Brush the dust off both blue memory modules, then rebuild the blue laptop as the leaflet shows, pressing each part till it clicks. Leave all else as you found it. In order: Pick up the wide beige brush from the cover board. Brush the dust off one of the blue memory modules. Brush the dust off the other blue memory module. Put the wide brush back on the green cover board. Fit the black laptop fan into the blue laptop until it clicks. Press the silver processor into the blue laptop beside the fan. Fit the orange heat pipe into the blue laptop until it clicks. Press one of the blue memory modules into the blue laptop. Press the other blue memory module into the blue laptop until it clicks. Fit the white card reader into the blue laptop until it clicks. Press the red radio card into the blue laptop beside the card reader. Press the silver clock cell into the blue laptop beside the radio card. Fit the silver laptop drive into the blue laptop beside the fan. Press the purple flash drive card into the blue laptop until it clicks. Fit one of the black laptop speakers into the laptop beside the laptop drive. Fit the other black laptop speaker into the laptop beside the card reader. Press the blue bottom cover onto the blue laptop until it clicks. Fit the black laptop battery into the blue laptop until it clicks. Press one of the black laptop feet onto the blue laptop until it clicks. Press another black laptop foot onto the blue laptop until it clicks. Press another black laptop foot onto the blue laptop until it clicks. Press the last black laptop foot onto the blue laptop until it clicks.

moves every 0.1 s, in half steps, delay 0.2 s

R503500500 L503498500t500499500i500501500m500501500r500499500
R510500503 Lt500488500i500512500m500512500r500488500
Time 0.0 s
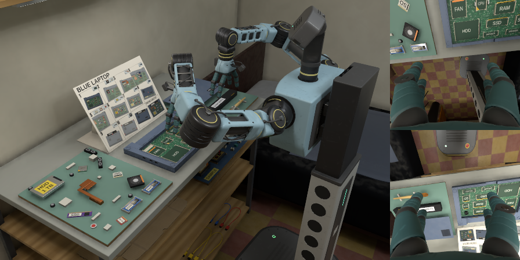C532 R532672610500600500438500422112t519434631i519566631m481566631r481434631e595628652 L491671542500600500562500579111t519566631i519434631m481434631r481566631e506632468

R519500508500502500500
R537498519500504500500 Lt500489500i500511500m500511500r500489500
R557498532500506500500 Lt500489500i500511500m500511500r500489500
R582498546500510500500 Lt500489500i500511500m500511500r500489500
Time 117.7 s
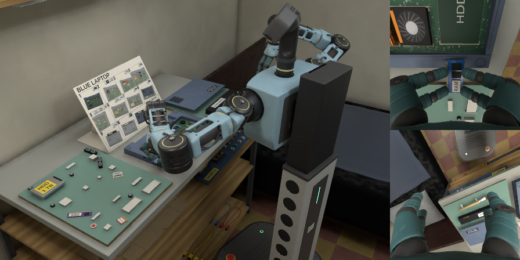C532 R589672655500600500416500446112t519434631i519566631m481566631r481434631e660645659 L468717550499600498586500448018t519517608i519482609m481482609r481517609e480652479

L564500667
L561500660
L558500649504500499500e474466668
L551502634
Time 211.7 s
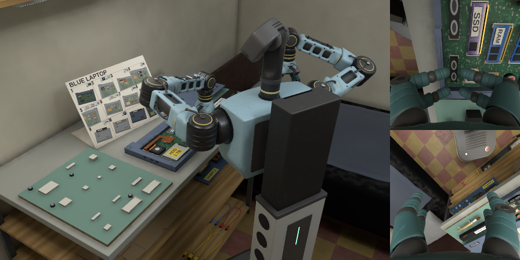C532 R593671609500600500405500468112t519434631i519566631m481566631r481434631e663646596 L512715606500600500413500550014t519515609i519485609m481485609r481515609e466645548

L504500502 B518457532
B521451537
B524446541
B526441544
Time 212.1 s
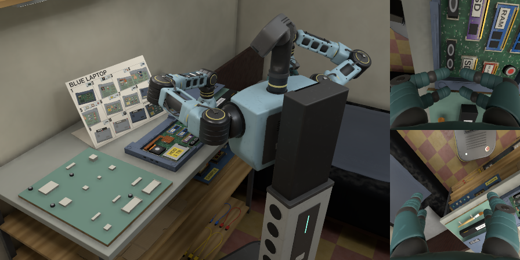C532 R596672628500600500409500459112t519434631i519566631m481566631r481434631e666646618 L515716618500600500409500541014t519515609i519485609m481485609r481515609e474645553

B528438546
B529436548
B529436549
B528436548
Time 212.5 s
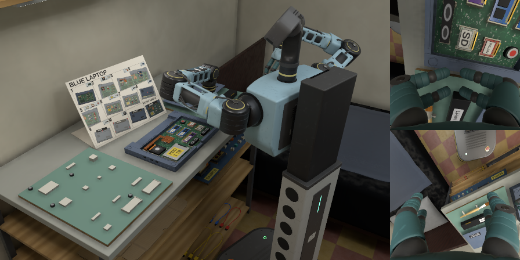C532 R595672654500600500415500447112t519434631i519566631m481566631r481434631e666646653 L516716633500600500404500529014t519515609i519485609m481485609r481515609e484645563

B527439546
B525442543
B523447540
B521453535
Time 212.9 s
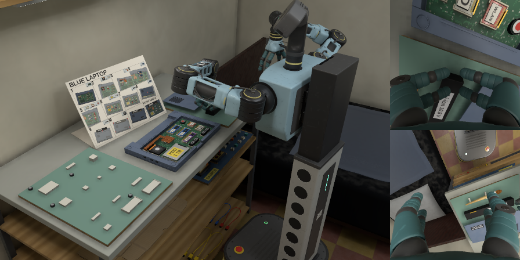C532 R592672676500600500422500438112t519434631i519566631m481566631r481434631e662645687 L516716646500600500402500517014t519515609i519485609m481485609r481515609e493645574

B518460530
B514468524
B510476518
B506485511
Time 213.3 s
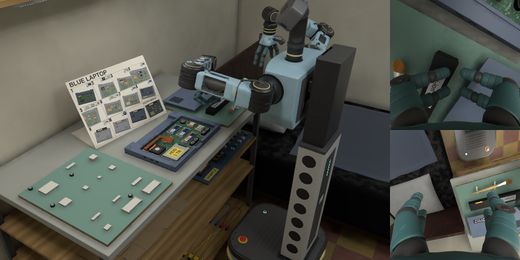C532 R587672694500600500428500430112t519434631i519566631m481566631r481434631e656645710 L515716657500600500400500508014t519515609i519485609m481485609r481515609e498645582

hold
hold
hold
hold
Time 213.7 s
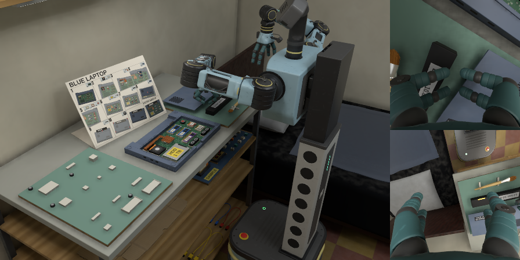C532 R587672696500600500429500430112t519434631i519566631m481566631r481434631e655645715 L515715658500600500400500507014t519515609i519485609m481485609r481515609e499645584

hold
hold
hold
hold
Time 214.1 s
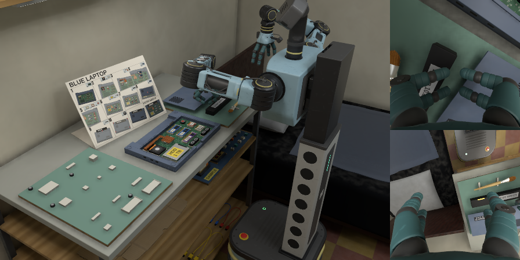C532 R587672696500600500429500430112t519434631i519566631m481566631r481434631e655646715 L515716658500600500400500507014t519515609i519485609m481485609r481515609e500645584

hold
hold
hold
hold
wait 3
